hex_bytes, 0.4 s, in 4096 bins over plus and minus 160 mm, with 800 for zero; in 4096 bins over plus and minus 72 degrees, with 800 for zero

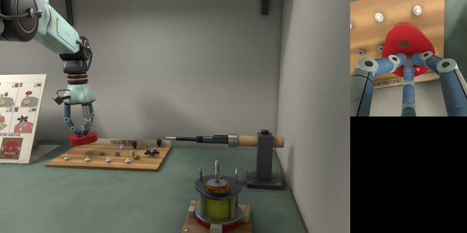R -297 218 893, 0 100 3, -61 -2 79, 9, tips 0 -13 145, 11 7 146, -11 6 146. Base. Camera 309, 0 20 98, 100 3 0

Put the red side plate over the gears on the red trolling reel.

74A5E554070A773826DC1800800800800800800800800800800800800
